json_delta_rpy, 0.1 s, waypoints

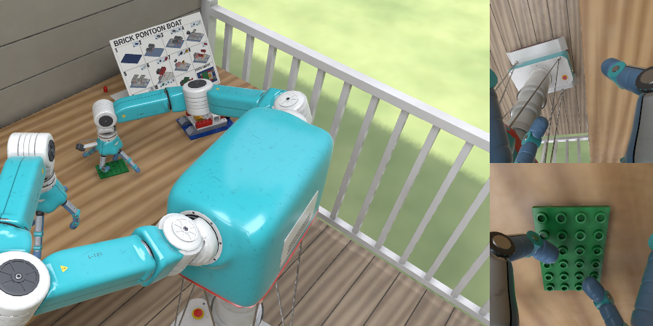R 565 -84 22, 0 0 -100, 22 -98 0, 33, tips 0 -23 111, 95 0 109, 0 23 111, -96 0 108. L 331 331 301, 0 0 -100, 87 49 0, 73, tips 0 43 123, 94 0 111, 0 -43 123, -93 0 111. Base. Camera -287 727 1134, 30 -66 -68, -86 -50 10

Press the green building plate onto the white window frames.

{"right": {"position": {"x": -0.1, "y": 0.4, "z": -8.6}, "rotation": {"roll": 0.0, "pitch": -0.1, "yaw": -0.5}, "thumb": {"thumb_x": 0.0, "thumb_y": -0.8, "thumb_z": 0.3}, "index": {"index_x": 1.8, "index_y": 0.0, "index_z": -1.1}, "middle": {"middle_x": 0.0, "middle_y": 0.0, "middle_z": 0.6}, "ring": {"ring_x": 0.5, "ring_y": 0.0, "ring_z": -0.5}}, "left": {"position": {"x": -0.3, "y": -0.3, "z": -0.2}, "rotation": {"roll": 0.5, "pitch": 0.5, "yaw": 0.0}, "thumb": {"thumb_x": 0.0, "thumb_y": -0.6, "thumb_z": -0.4}, "index": {"index_x": 2.9, "index_y": 0.0, "index_z": -2.0}, "middle": {"middle_x": 0.0, "middle_y": 0.4, "middle_z": -0.7}, "ring": {"ring_x": -2.3, "ring_y": 0.0, "ring_z": -2.3}}, "base": {"forward": -0.2, "left": 0.0, "turn_left": 0.0}}
